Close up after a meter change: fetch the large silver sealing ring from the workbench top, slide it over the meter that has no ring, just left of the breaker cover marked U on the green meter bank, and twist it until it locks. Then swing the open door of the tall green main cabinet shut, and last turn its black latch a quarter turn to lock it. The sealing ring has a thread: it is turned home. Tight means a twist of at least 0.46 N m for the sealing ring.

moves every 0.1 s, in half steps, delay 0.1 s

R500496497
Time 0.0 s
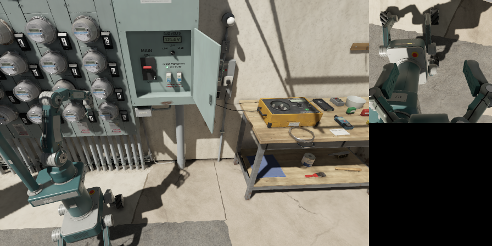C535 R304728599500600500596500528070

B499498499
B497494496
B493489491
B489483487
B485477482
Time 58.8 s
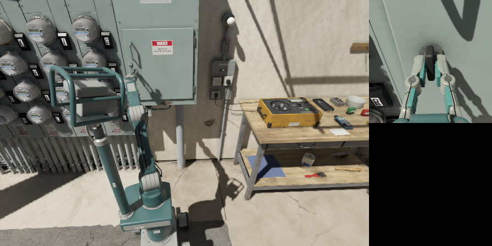C535 R405636612496500600600501504009

R501496499498500561500
R501496499495498582500
R501496499496498598500
R501496499497500605500
R501496499497500605500
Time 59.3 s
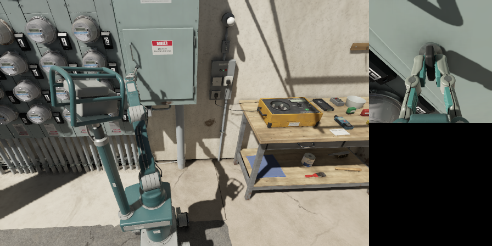C535 R405636612496500600579562503009

R500496497497500602500
R500494497496498589500
R499494499497498575500
R499494499498498558500
R499494499499500541500
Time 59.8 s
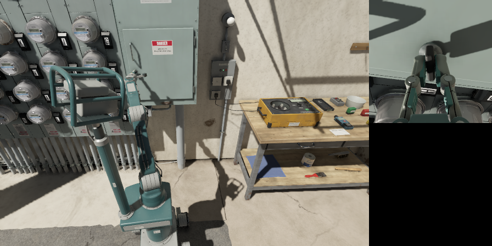C535 R405637612496500600512599500009

R499494499500500527500
R499492499500498518500
hold
hold
R501496499500500500500
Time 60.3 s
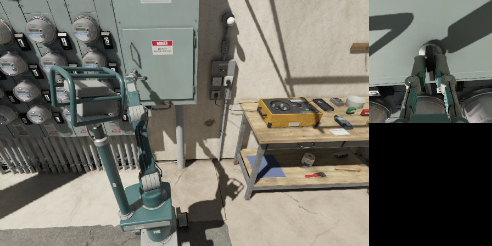C535 R405637612496500600497600500009

hold
hold
hold
R503496497500500500500
hold
hold
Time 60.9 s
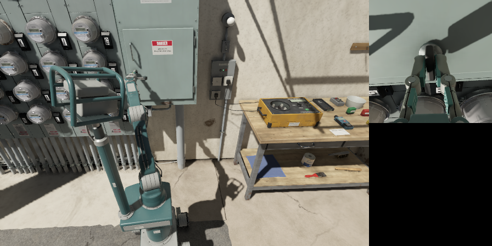C535 R405637612496501600498600499009

hold
R503496497500500503526
hold
hold
hold
R503496497501500501505
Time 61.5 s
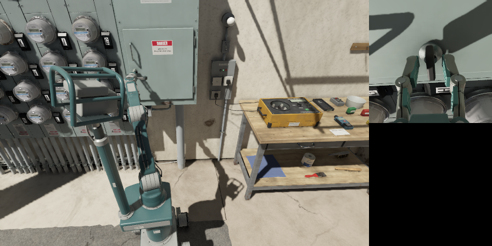C535 R405637612496501600498600499035

R502496482501500504500
R502494458501500507507
R504492429
R507496405499500501508
R509498393500500500500
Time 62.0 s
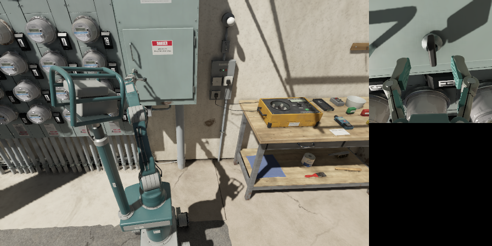C535 R405636601496500600494600500048

R508498391500500500504
R507500408
R505498431
R507500459
hold
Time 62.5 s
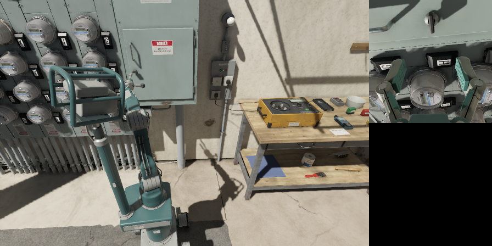C535 R406636578496500600494600500056

R502496496
R501496499
hold
hold
hold
